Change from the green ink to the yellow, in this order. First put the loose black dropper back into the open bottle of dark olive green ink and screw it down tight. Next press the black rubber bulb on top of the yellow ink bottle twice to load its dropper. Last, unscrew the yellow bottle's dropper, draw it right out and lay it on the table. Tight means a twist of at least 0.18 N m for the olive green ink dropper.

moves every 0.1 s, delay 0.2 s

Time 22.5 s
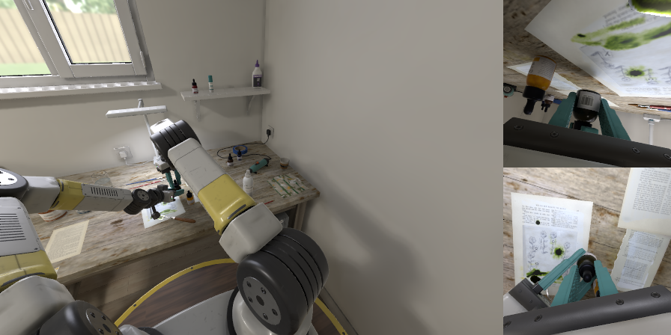C532 R406644436500600500561500579028e451553363 L406654438519550584402500522041e366561320

hold
R502500498500488500500
R502500498500467500500
R502499499500452500500
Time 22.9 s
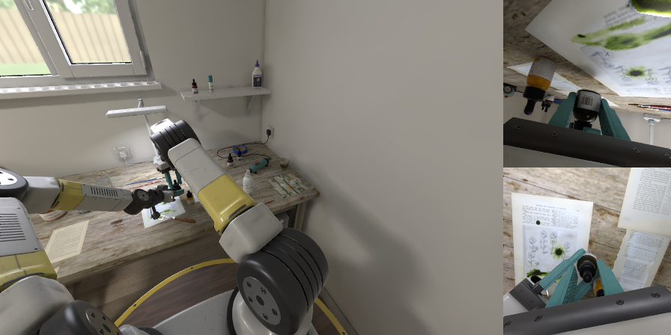C532 R406644436500600500559500580037e451553363 L406654438519550584402500522041e366561320

R502499499500447500500
R501499499500446500500
R501499499500447500500
R502499499500447500500
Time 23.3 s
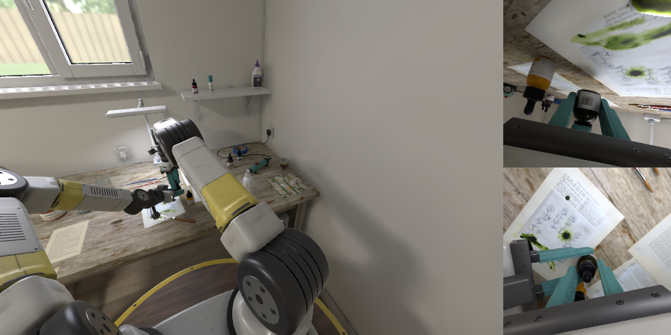C532 R406644436500600500492500600037e453552365 L406654438519550584402500522041e366561320

R502499499499447500500
R501499499499447500500
R502499499500447500500e509506509
R501498498500446500500
